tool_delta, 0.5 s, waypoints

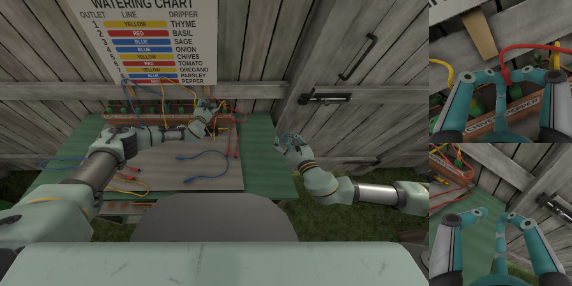R 298 471 380, -10 22 97, 99 1 10, 17, tips 0 -34 147, 8 4 147, -6 3 146. L -40 500 644, 20 11 97, 97 -18 -18, 8, tips 0 26 130, 6 3 132, -3 0 132. Base. Head 0 53. Camera 633, 0 80 60, 100 0 0

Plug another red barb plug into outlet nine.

R500500499500500500499t500500499i499500500m501500499 L486497500500501500513t500486493i474508475m522511475 B500500500 E500500
